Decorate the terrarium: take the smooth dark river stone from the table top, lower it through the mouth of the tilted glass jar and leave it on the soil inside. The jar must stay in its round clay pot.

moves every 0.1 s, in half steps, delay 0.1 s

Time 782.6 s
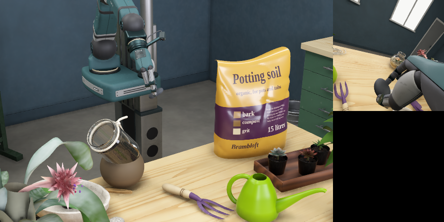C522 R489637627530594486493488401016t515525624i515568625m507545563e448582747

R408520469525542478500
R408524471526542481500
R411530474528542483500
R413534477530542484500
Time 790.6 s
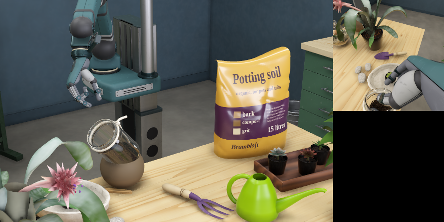C522 R443643624556579477425537444012t515527624i516566625m506544574e434583744

Rt500486500i499514500
hold
hold
Ri500503500
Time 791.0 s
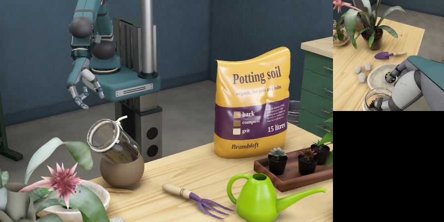C522 R443643624556579477425537444031t515515624i515579625m506544574e434583743

hold
hold
hold
hold
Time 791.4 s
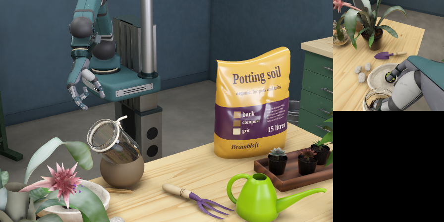C522 R443643624556579477425537444033t515513624i515580625m506544574e434583743

hold
hold
hold
hold
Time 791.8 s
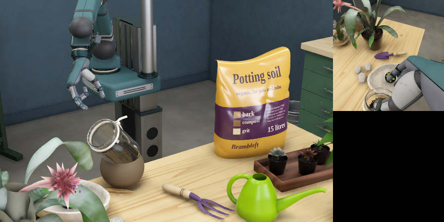C522 R443643624556579477425537444033t515513624i515580625m506544574e434583743

done
